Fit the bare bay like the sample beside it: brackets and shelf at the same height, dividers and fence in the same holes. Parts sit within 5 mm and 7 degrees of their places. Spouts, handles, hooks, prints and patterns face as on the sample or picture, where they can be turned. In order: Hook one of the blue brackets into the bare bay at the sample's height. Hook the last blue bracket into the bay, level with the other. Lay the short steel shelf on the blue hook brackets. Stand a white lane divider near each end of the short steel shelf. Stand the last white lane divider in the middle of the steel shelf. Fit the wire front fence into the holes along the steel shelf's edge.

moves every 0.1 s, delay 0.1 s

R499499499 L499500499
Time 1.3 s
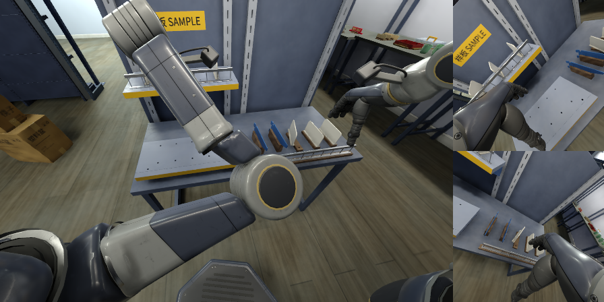C547 R578564337500600500508500600096t515488623i521606624m504606625r487607622l472604602e624555265 L473562353500600500492500400096t515512623i521394624m504394625r487393622l472396602e514552285

R499497499 L499498499
R499492499e500493501 L499492499e500493500
R498485499e500485500 L499485499e500485500
R498478499e500480501 L499479499e500480501
R499473499e499477502 L499474498e499477502
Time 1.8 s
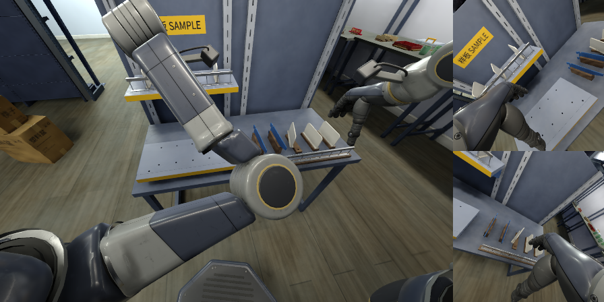C547 R578564337500600500508500600096t515488623i521606624m504606625r487607622l472604602e624555265 L473561353500600500492500400096t515512623i521394624m504394625r487393622l472396602e514553285

R499473499e499476502 L498473499e499475502
R499476499e500477501 L498475499e499477501
R499480499e500480500 L499480499e500480500
R499479499e500480500 L499480499e500480500
R499479499e500481501 L499480499e500481500
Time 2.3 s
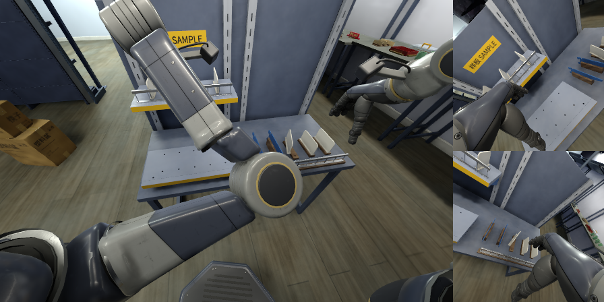C547 R578563337500600500508501600096t515488623i521606624m504606625r487607622l472604602e624555266 L473560353500600500492500400096t515512623i521394624m504394625r487393622l472396602e514553285

R499479499e500481501 L499479499e500481501
R499479499e500480500 L499479499e500480500
R498482499e500482500 L499482499e500482500
R499483499e500484500 L499483499e500483501
R499486499e501485499 L499486499e501484499
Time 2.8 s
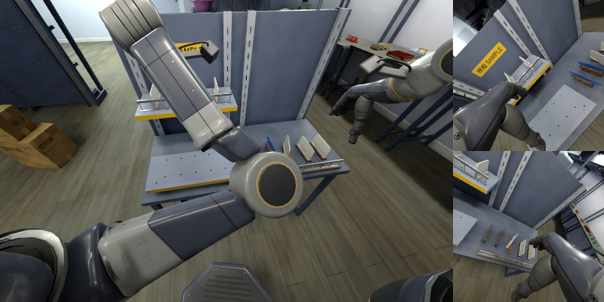C547 R578563337500600500508500600096t515488623i521606624m504606625r487607622l472604602e624554266 L473560353500600500492500400096t515512623i521394624m504394625r487393622l472396602e514552285

R499492499 L498493499
hold
L499500499
hold
hold
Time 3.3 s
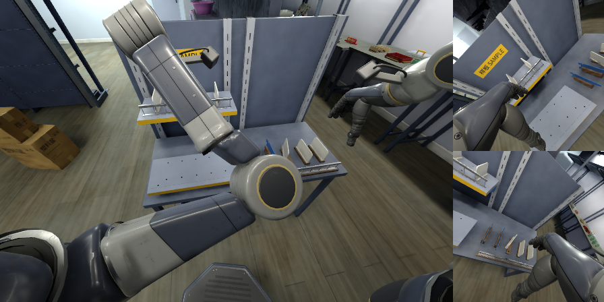C547 R579564337500600500508500600096t515488623i521606624m504606625r487607622l472604602e624555265 L473562353500600500492500400096t515512623i521394624m504394625r487393622l472396602e514553285

hold
B501497501
B504492503
B508484505
B512476508
R502501500 B515468510
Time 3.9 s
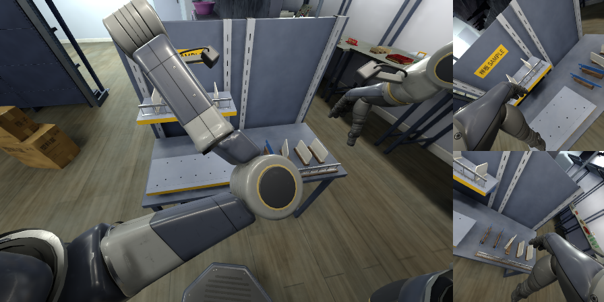C547 R579564338500600500508500600096t515488623i521606624m504606625r487607622l472604602e626555266 L473562353501600500492500400096t515512623i521394624m504394625r487393622l472396602e516553286

B518462512
B521457514
B524452516
B526447518
B528443519
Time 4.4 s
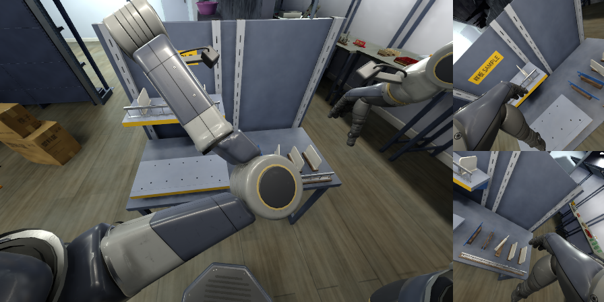C547 R579564337500600500508500600096t515488623i521606624m504606625r487607622l472604602e625555266 L473562353500600500492500400096t515512623i521394624m504394625r487393622l472396602e515553285

B529441520
B530439520
B530439520
B530439520
B529440520
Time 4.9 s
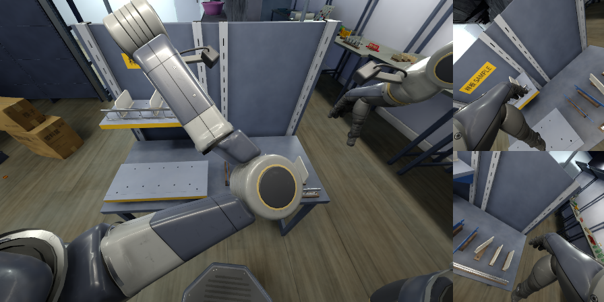C547 R578564337500600500508500600096t515488623i521606624m504606625r487607622l472604602e624555265 L473562353500600500492500400096t515512623i521394624m504394625r487393622l472396602e514553285

B529441520
B527445519
B525449517
B523454515
B520459513
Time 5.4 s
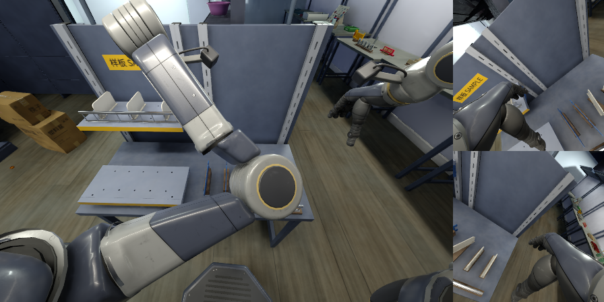C547 R578564337499600499508501600096t515488623i521606624m504606625r487607622l472604602e623555265 L473562353500600500492500400096t515512623i521394624m504394625r487393622l472396602e514552285

B517465512
B514471510
B510478507
B506486504
hold
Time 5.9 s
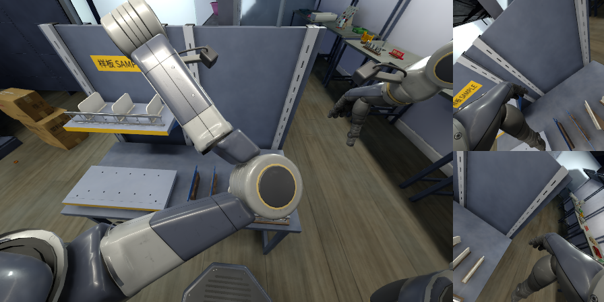C547 R578564337499600499508501600096t515488623i521606624m504606625r487607622l472604602e624554265 L472562353500600500492500400096t515512623i521394624m504394625r487393622l472396602e514552285

hold
hold
hold
hold
hold
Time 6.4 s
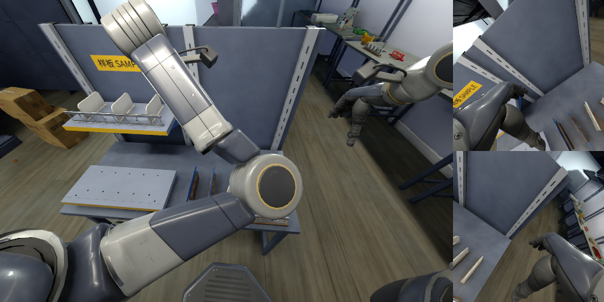C547 R578564337500600500508500600096t515488623i521606624m504606625r487607622l472604602e625555266 L473562353501600500492500400096t515512623i521394624m504394625r487393622l472396602e515552285

hold
hold
hold
hold
Li501500500r500505501
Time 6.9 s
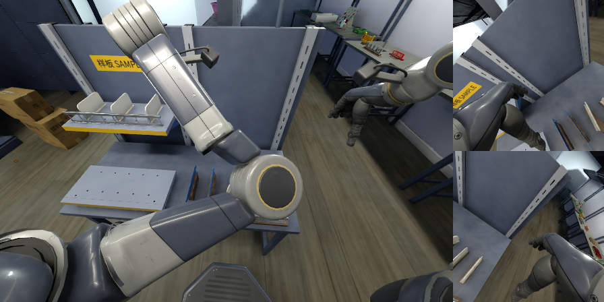C547 R578564337500600500508500600096t515488623i521606624m504606625r487607622l472604602e624555265 L473562353500600500492500400096t515512623i521394624m504394625r487393622l472396602e515553285

Lm501500500r500528499l501515506
Li502500500m502500500r501560477l505546502
R499499499 Lr502558452l507563477
Lr505533448l506546454
Ll504518458
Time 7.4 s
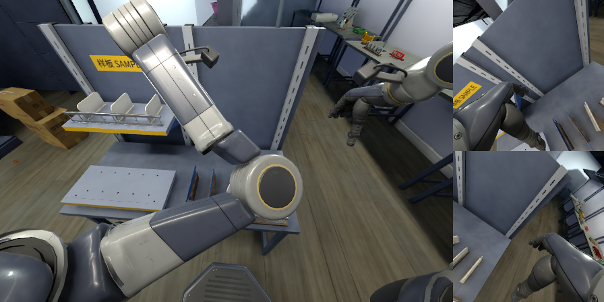C547 R578564337500600500508500600096t515488623i521606624m504606625r487607622l472604602e624555265 L473562353500600500492500400096t515512623i523395624m506394625r490458587l477455593e514553285

Lr500500489l500500480
Ll500498495
Lr500500499l501500498
Ri501500500r500495501 Ll501500498
Rm501500500r500472499l501485506
Ri502500500m502500500r501440477l505454502
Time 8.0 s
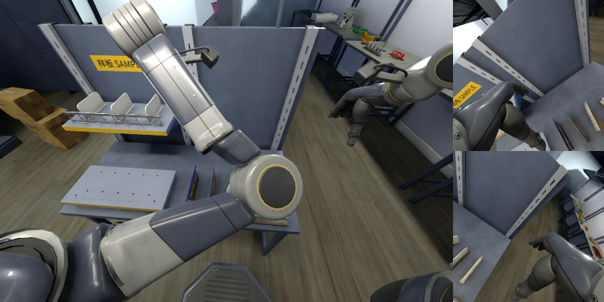C547 R579564337500600500508500600096t515488623i521606624m504606625r487606622l472604602e624555265 L473562353500600500492500400096t515512623i523394624m506394625r490460567l479461561e514553285

Rr502442452l507437477
Rr505467448l506454454
Rr502493468l504483460
Rr500500489l500499479
Rr500500497l501500496
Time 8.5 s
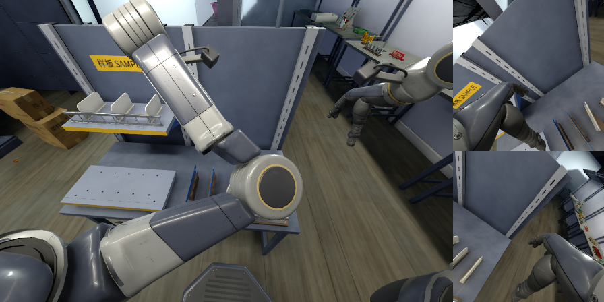C547 R578564337500600500508500600096t515488623i523606624m506606625r490540569l478538567e624555265 L473562353500600500492500400096t515512623i523394624m506394625r490460566l479461560e514553285

R495502499501498499500t500506501i500490501m500493500l501500496 L498504498502501500500t500494501i501510501m500507500
R485509499502494498500t500512501i500485501m500488500 L496515496507503500500t500488501i501515501m500512500
R475515499504490497500t500512501i501487500m500488500 L493527493512505500500t500488501i500513500m500512500
R468520500505486496500t500513500i501489500m500488500 L491535491516506500500t500487500i500511500m500512500
R465522500505484495500t500512500i500488500m500488500 L490538491517507500500t500488500i500512500m500512500e506536479
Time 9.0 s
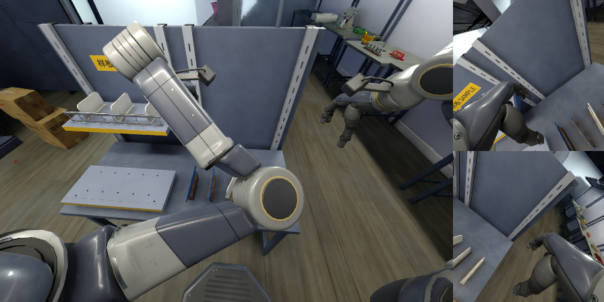C547 R573568337502600503499497600080t515498624i523591625m506595625r490540566l479539560e624558267 L472568352500600510488510401080t515502624i524409625m506405625r490460566l479461560e516559282

R464523500506484495500t500513500i500487500m501488500 L489539491517508501500t500487500i500513500m500512500e503537480
R464523499506484495500t500512500i500488500m501488500e495513509 L488539491517509501500t500488500i500512500m500512500
R464523499506484495500t500511500i500489500m500488500e494513510 L488537491516510502500t500489500i500511500m500512500
R464523500506484495500t500510500i500495500m500489500e493513511 L487533492514512503500t500490500i500505500m500511500
R464524500505484495500t500508500i500496500m500495500e493513512 L488529494511514505500t500492500i500504500m500505500
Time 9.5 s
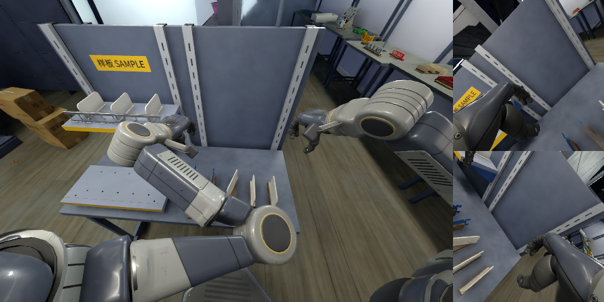C547 R552582338510598517466488593040t515518624i524572625m506575625r490540566l479539559e620567274 L466591349502590543470541414040t515482624i524428625m506425625r490460566l479461560e515583272

R464524500505484495500t500503500m500496500 L488524495509515506500t500497500m500504500e480532512
R465523500506484495500 L488520496506516507500m500501500e477529518
R465523499506484495500t501509498i499494499m500493498r500501498l500500499 L488516497504517508500t501491498i499506499m500506498r500500498l500500498e478522522
R465523499506484495500t500501500i500499500m500499500r500501500l500500501 L489515497503517509500t500498500i500501500m500501500r499500500l500500499
R465523500506484495500i500501500m500501500l500500501 L489514497503517509500t500501500i500499500
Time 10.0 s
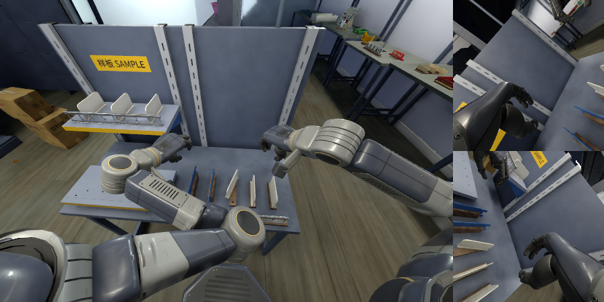C547 R533596339512595530438484577024t515527624i523567625m506567624r490540565l479539559e615573281 L460603347504585553441545433025t516473624i523433625m506433624r490460565l479461559e503597281

R465523500506484496500r500500501 L489514497503516509500t499504501r500500501l500500501
R465524499505484496500 L489514497503516509500
R466524499505484495500 L489513498503516509500
R466523500506483495500e485506515 L488513498503516509500e460534498
R466523500506483495500e484505515 L488514498503517509500e446547484
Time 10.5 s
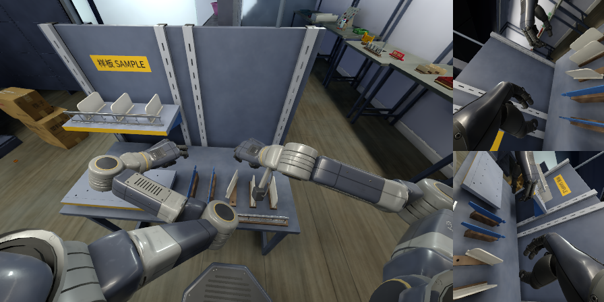C547 R514609340510590543416484552030t515524624i524569625m506569625r490541566l479539560e606579289 L454610346506582557416535458030t515476625i524431625m506431625r490460566l479461560e487610286

R466523500506484495500e483506515 L489515497503517509500e445541480
R466523500506484496500e481505515 L490514497503516508500e451529482
R466524500506484496500e480504515 L490514497503516509500e455521485
R467524500506484495500 L490514497503516509500e458515488
R468526501505484495500 L490517498503516509500e464511490
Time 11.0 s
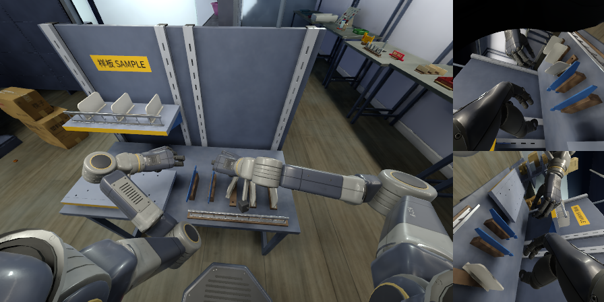C547 R495622341502584555403488522030t515524624i524569625m506569625r490541566l479539560e596581298 L449618345510581558403520489030t515476625i524431625m506431625r490460566l479461560e460626277

R470531503505486496500 L490522500503516508500e473506492
R477533505504489497500 L492526502503514507500e482504493
R489528506502494499500 L496526505502508504500e490504491
R498519505501498500500 L499521505501502502500
R501509501 L501510502
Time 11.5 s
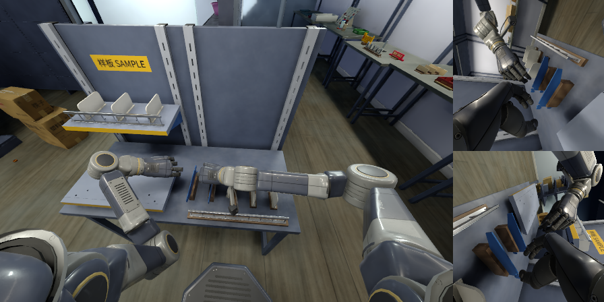C547 R484637344496580560400494502030t515524624i524569625m506569625r490541566l479539560e588584302 L445630346514580559401508512030t515476625i524431625m506431625r490460566l479461560e452628273

L501501500
R500499499
L500499499500500500500
hold
hold
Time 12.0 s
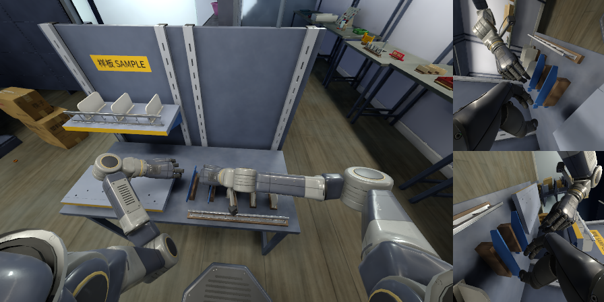C547 R484639344496580560400494502030t515524624i524569625m506569625r490541566l479539560e587586302 L445633347513580559401508511030t515476625i524431625m506431625r490460566l479461560e452629271

L501498499
hold
R501499499
L500499499
R500499499
Rt500503500i500498500m500498500
R500505500t500506500i500495500m500495500
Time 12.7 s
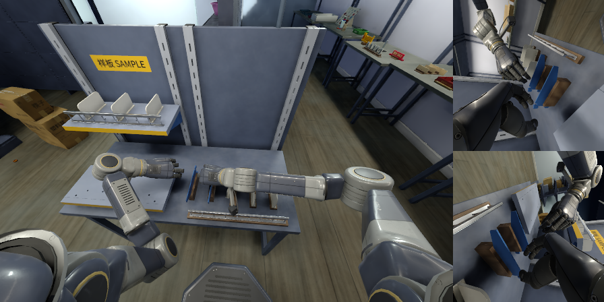C547 R484639344496580560400494502029t515525624i524569625m506569625r490541566l479539560e587586302 L445633347513580559401508511030t515476625i524431625m506431625r490460566l479461560e452629272

R501513503
R501518503t500505500i500495500m500495500
R501517503t500504500i500495500m500495500
R501515502t500504500i500495500m500495500
R500513501t500504500i500495500m500495500
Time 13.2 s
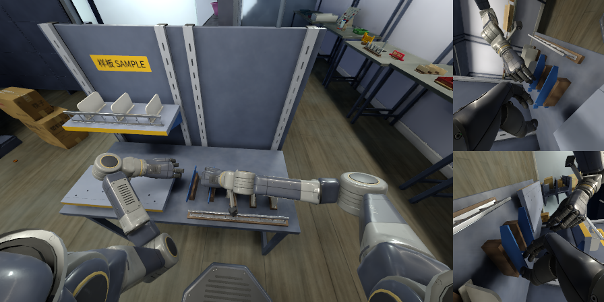C547 R484647346496580560400494502014t515532624i524561625m506561625r490541566l479539560e586589300 L445633347513580559401508511030t515476625i524431625m506431625r490460566l479461560e452629272

R500508500t500505500i500495500m500495500
Rt500505500i500495500m500495500
Rt500505500i500495500m500495500
Rt500505500i500494500m500495500
Rm500496500
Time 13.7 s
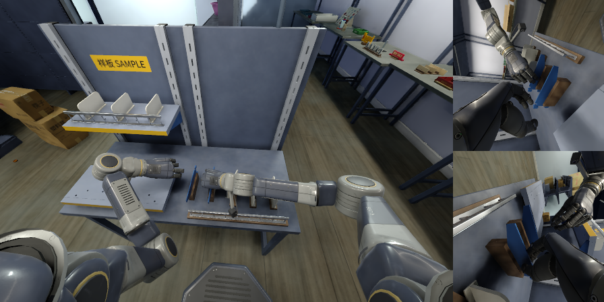C547 R484650347496580560400494502001t515538625i524554626m507554626r490541566l479539560e586592299 L445633347513580559401508511030t515476625i524431625m506431625r490460566l479461560e452629272

R500500499t500505498i499498499m500499499r500500499l500500499
Rt501509496i498497497m499497497r500500497l500500497
Rt501511495i498496497l501500497
Rt501511496i499495498m499495498r500500497
Rm500495498r500500497l501501497
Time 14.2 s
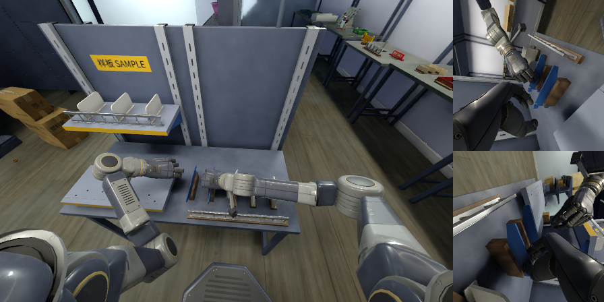C547 R484650347496580560400494502000t515540624i523554625m506553625r490541563l479539557e585592299 L445633347513580559401508511030t515476625i524431625m506431625r490460566l479461560e452629272

hold
Rr500500497l500500498
R501498499r500500497l500500498
R501487499
R500473499t501510497r500501497l500501498 L500498499
R501464500
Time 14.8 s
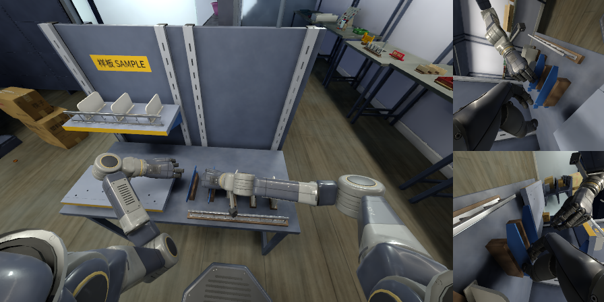C547 R484646347496580560400494502000t515539624i524553625m506553625r490540559l479540553e586588300 L445633347513580559401508511030t515476625i524431625m506431625r490460566l479461560e452628272

R503461499
R515464504r499501499l500501499
R529469509e524460499
R542474512e531454492
R547478513i499494498r500501499l500501499e531451487
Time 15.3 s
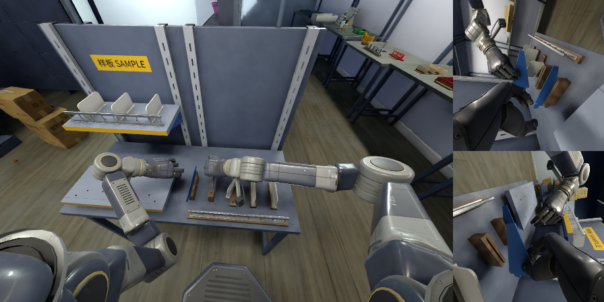C547 R490629349496580560400494502000t515540624i524553625m506553625r490542557l478541552e593574302 L445632347513580559401508511030t515476625i524431625m506431625r490460566l479461560e452628272

R549482514e525444485 L504500498e500500500
R548483514500499500500e514430486 L506501498
R540485512e502434489 L507501498
R529487510500501500500e501460490 L506500498
R521490507e510497489 L505499499
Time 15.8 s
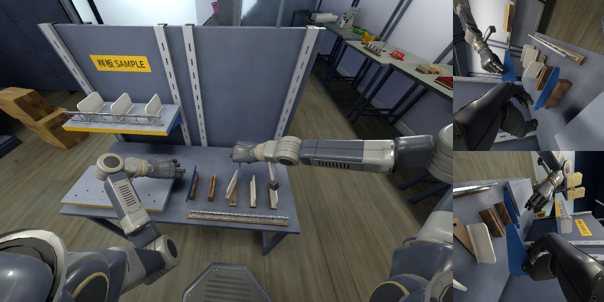C547 R517619357495579561400494501000t515539624i524553625m506553625r490543556l478542551e604540294 L447633347513580559401508511030t515476625i524431625m506431625r490460566l479461560e452629270

R520491506e523523483 L505499499
R525490506 L507500498
R536486509 L511500498
R545482513e522533473 L514500498
R548481514e517524475 L516500497
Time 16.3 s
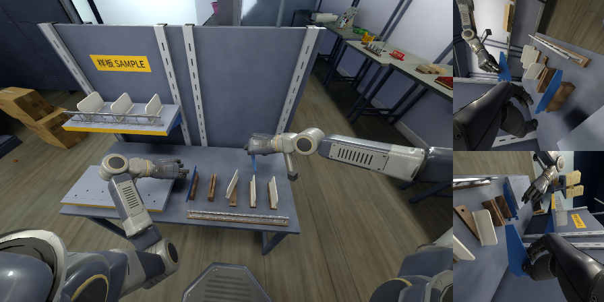C547 R530614362496580560400494501000t515539624i524553625m506553625r490543556l478542551e615552284 L451633347513580559401508511030t515476625i524431625m506431625r490460566l479461560e453629268

R548481514e511517481 L516501497
R548482515e508512485 L515503498
R547481517e503506494 L513504498
R542483520e499505501 L509506498
R535486524e494503511 L506507498
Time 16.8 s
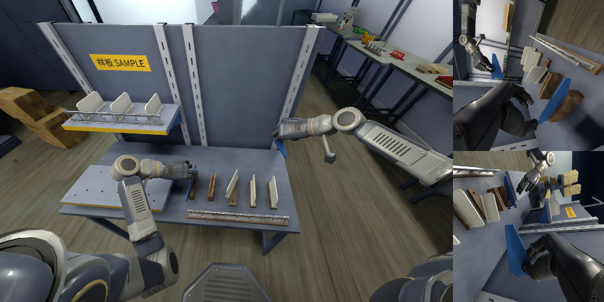C547 R557604371495580560400493501000t515539624i524553625m506553625r490543556l478542551e621560274 L459633346513580559401507511030t515476625i524431625m506431625r490460566l479461560e454631263

R524491529e489501520 L503508498
R514494531e485500526 L500507499
R507496528e485498523 L499505500
R502497520
R500497509 L499500498
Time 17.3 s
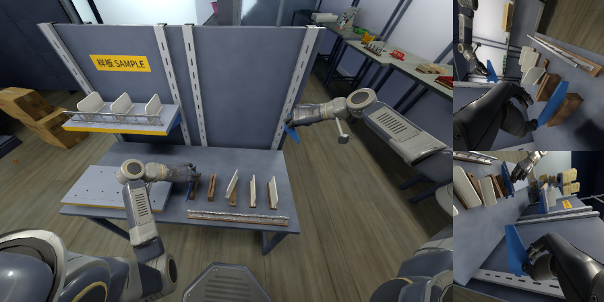C547 R569600386495580560400493501000t515539624i524553625m506553625r490543556l478542551e615561283 L461638346513580559401508511030t515476625i524431625m506431625r490460566l479461560e453631260

hold
hold
hold
R499499499 L500500500
hold
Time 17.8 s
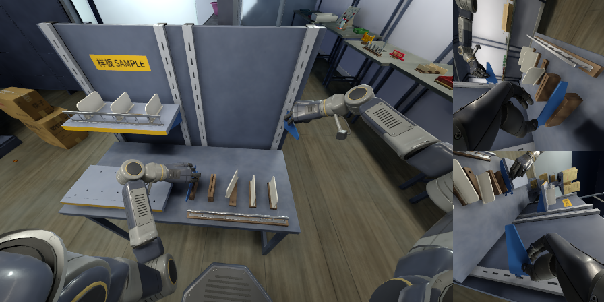C547 R570599389496580560400493501000t515539624i524553625m506553625r490543556l478542551e613561286 L461638346513580559401508511030t515476625i524431625m506431625r490460566l479461560e453631260

R498499499
hold
hold
R498498502500501501500 L499508501t500497500i500501500m500502500
R498498505499502502500 L499516503t500494500i500505500m500505500
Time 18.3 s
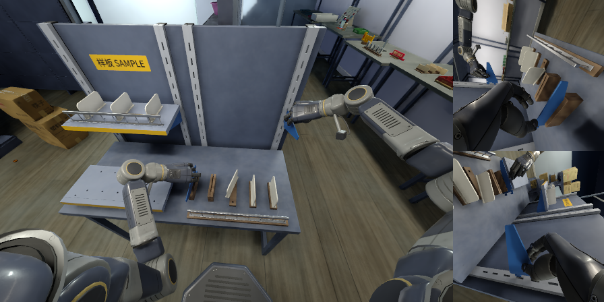C547 R569600389496580560400494501000t515539624i524553625m506553625r490543556l478542551e613561286 L461638346513580559401508511030t515476625i524431625m506431625r490460566l479461560e453631260

R498498507 L499519503t500494500
R499498507500501500500 L500517502t500494500i500505500m500505500
R500498508 L500515501t500495500i500505500m500505500
R501499510 L500513501t500495500i500505500m500505500
R500501508 L499508501t500495500i500505500m500505500
